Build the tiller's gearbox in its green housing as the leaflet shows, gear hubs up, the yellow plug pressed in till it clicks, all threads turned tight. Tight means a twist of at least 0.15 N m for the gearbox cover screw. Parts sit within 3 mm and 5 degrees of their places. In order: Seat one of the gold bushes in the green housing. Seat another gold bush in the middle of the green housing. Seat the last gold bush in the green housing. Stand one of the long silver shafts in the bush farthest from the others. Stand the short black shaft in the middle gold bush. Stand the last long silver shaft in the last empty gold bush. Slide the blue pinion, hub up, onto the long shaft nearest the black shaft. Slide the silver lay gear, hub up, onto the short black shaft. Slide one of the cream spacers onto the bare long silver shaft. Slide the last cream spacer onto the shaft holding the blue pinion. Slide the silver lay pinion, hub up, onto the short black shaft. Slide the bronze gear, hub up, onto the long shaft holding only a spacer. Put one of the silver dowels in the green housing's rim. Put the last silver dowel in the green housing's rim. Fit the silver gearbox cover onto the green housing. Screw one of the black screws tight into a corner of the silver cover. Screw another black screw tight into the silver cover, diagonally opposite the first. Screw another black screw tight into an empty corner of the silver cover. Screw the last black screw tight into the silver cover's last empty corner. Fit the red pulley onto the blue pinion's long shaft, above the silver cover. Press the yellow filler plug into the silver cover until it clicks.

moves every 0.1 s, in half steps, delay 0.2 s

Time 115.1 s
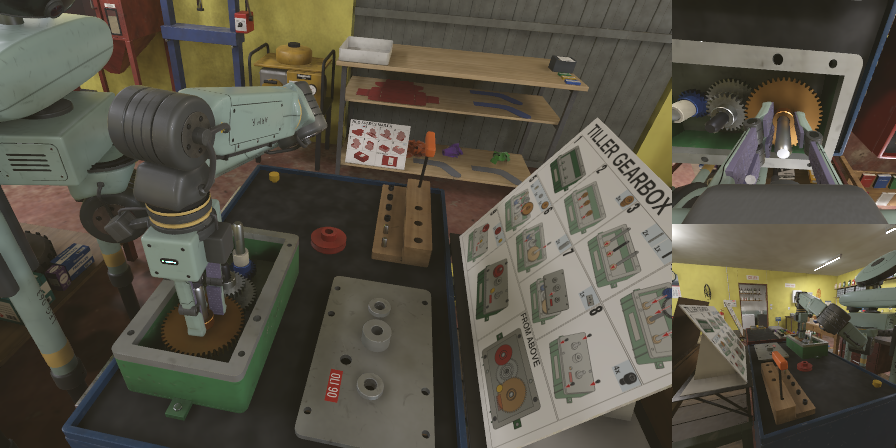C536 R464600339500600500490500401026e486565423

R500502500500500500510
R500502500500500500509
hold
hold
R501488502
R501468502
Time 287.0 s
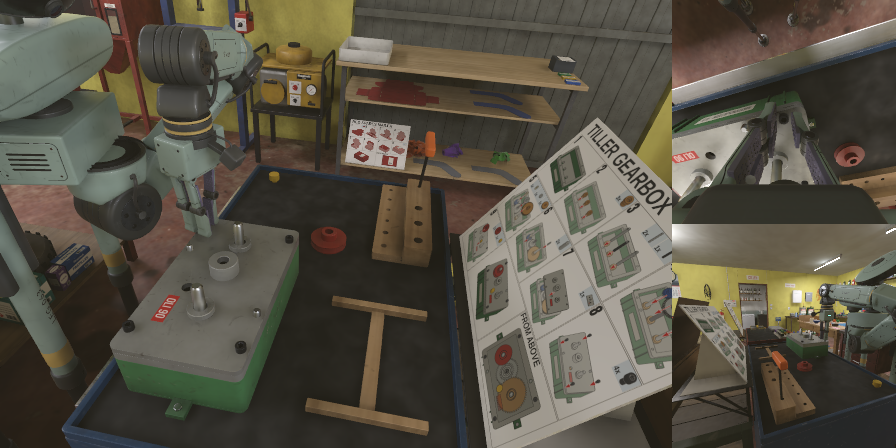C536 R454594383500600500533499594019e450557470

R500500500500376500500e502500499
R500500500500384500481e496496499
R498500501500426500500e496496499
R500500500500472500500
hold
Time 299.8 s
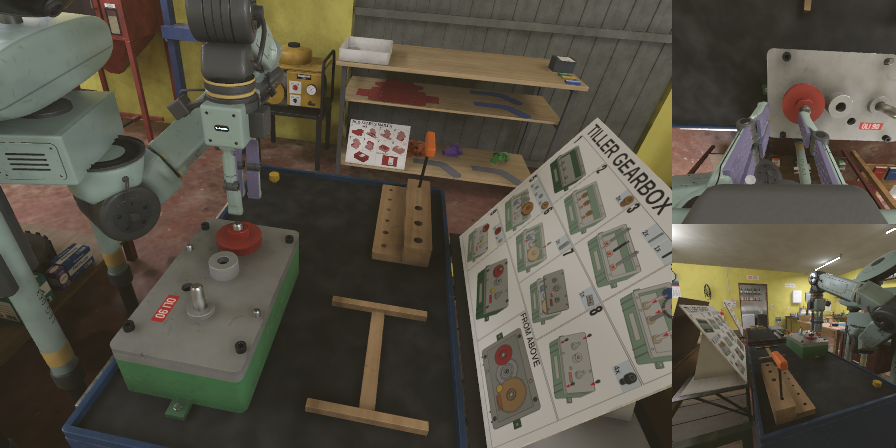C536 R470581383500600500488500401037e461560464

R502538609502484501500e404536577
R502538611502484501500e393534572
R502538609500484500500e390534560
R501540607502484499500e382524547
R502538609502484499500e372510533
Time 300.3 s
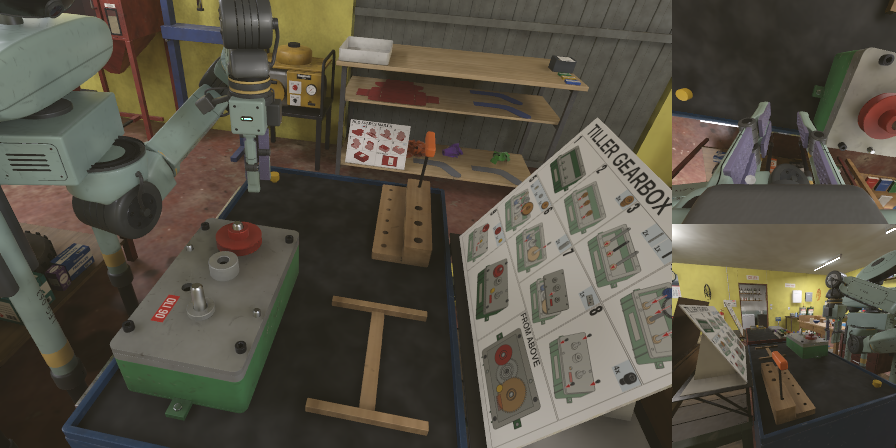C536 R470590415500600499504499400034e434575488

R503536607502486499500e366494518
R503536607502486499500e369484503
R503536605502484499500e380476490
R501534599502486499500e404484488
R501528582502488499500e443502494
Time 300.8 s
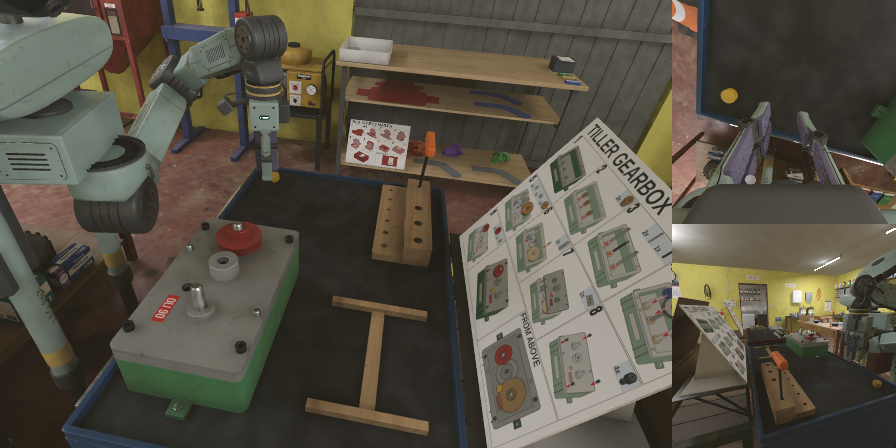C536 R471599440500600499516499401034e407575493

R502522564502490499500e467510498
R503516543e477502498
R502508524502496499500e484494496
Re491494496
hold
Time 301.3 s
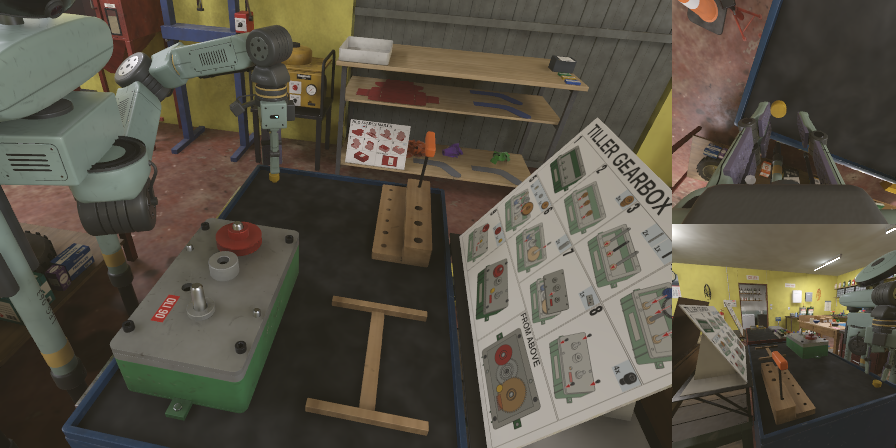C536 R471607460500600500526500403034e391574491

hold
hold
hold
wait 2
R500516500
R498530499
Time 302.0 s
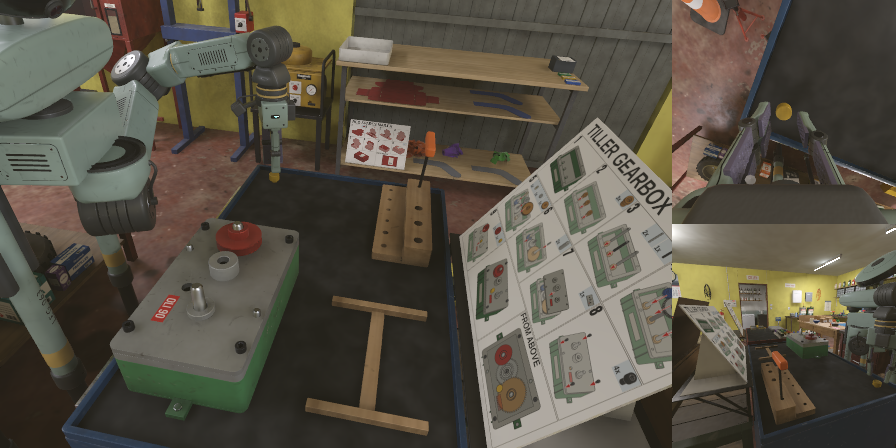C536 R471607461500600500527500404034e391574491

R498534499
R500526500
R500516500
hold
hold
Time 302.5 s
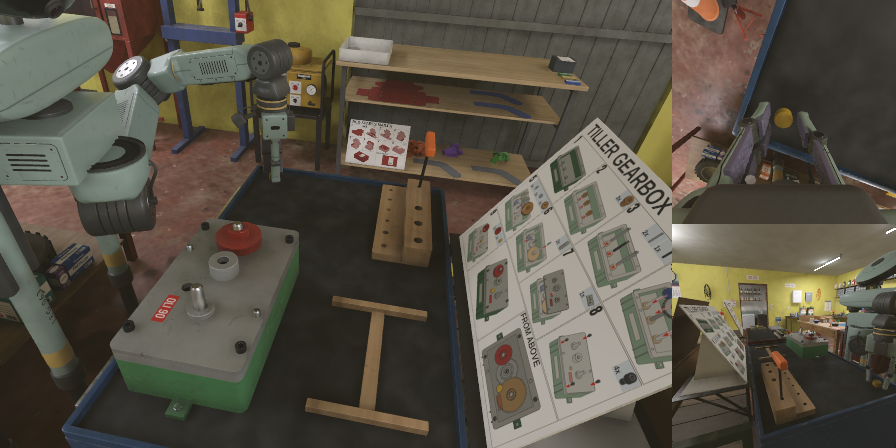C536 R471613461500600500527500404034e390577492

R500498500500500500466
hold
R500500500
hold
hold
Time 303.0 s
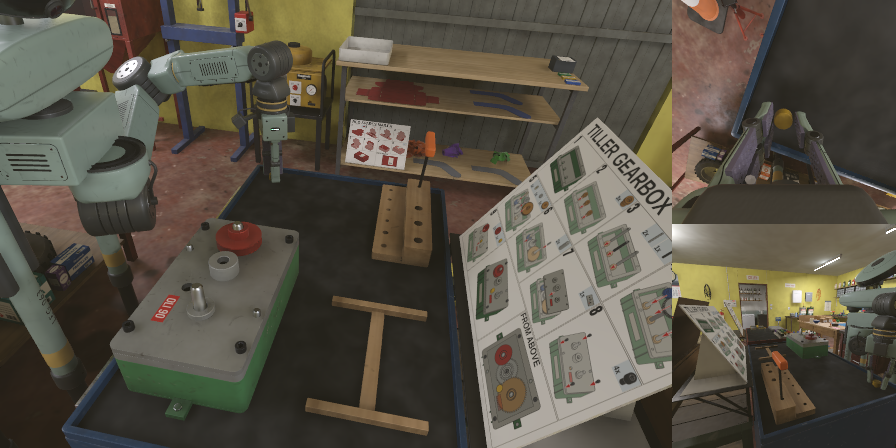C536 R471613461500600500527500404022e390577492

hold
R500498500
R499480496
R499460488e502472491
R495450464
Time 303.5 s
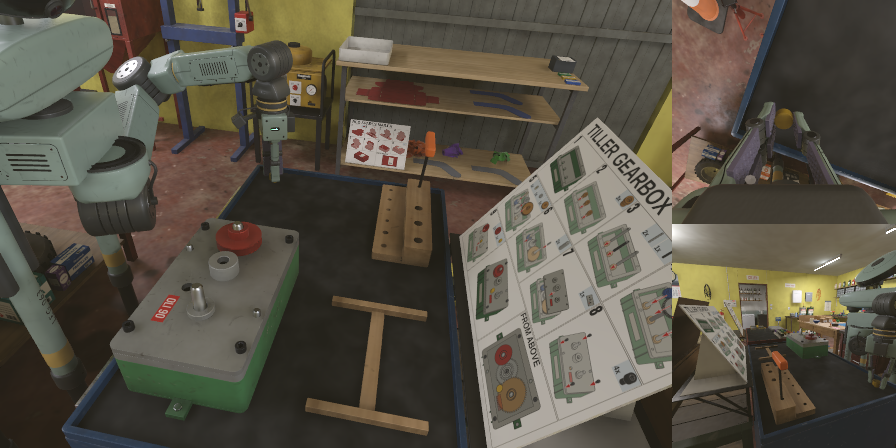C536 R471613461500600500527500404022e390577492

R492448438
R490456414e529466490
R488462400498500501500e549482499
R487466394e565490504
R487466394e583494503
